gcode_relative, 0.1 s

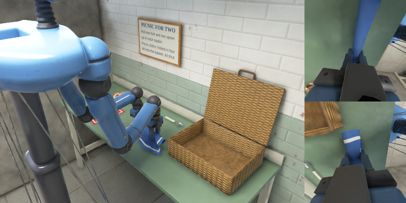R 475 -78 938, 0 0 -100, -100 1 0, 35. L 480 76 939, 0 -1 -100, -100 0 0, 20. Base. Camera -274 -946 1772, 57 67 -47, 75 -66 -3

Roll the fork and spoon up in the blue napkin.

T1 G91 G1 X1.6 Y0.1 Z3.2 A0.0 B0.0 C0.0 S32.1
T2 G91 G1 X1.8 Y0.0 Z3.0 A0.0 B0.0 C0.0 S18.6
